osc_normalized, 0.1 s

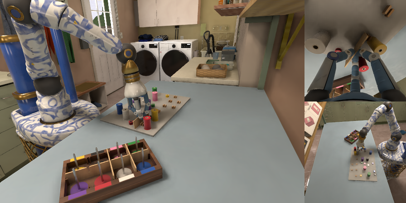R 468 148 41, 16 4 -99, 98 12 17, 0, tips 0 -10 146, 5 3 146, -5 3 146. Base. Camera 876 -316 365, -55 74 -39, 81 58 -5

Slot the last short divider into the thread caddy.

[0.000, 0.000, 0.033, 0.000, 0.000, 0.000, 0.55, 0.000, 0.000, 0.000, 0.000, 0.000, 0.000, 0.000, 0.000, 0.000, 0.000, 0.000, 0.000]
